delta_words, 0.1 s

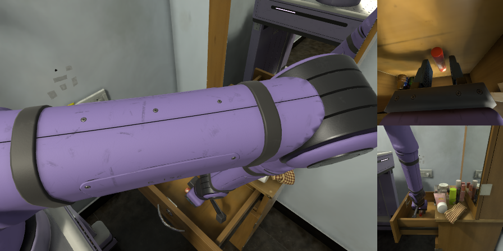R -2 740 353, -29 92 27, -68 0 -73, 38. Camera 1316, -2 73 68, 100 3 0

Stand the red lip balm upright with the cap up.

R right 3 near 3 tipaway 7 tipleft 7
